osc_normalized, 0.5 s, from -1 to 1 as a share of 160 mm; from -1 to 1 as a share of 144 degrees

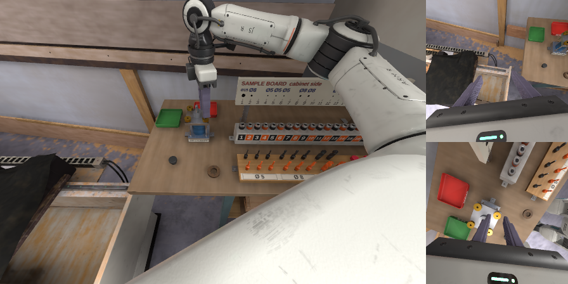R 524 -193 170, 0 0 -100, -98 19 0, 36. L 450 310 325, 49 -9 -87, -17 -99 1, 85. Base. Head -26 50. Camera 139 -34 488, 57 -29 -77, -45 -90 0

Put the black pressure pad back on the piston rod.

[-0.067, 0.236, 0.031, 0.001, -0.001, 0.095, 0.18, 0.000, 0.000, 0.000, 0.000, 0.000, 0.000, -0.32, 0.000, 0.000, 0.000, 0.000, 0.000]
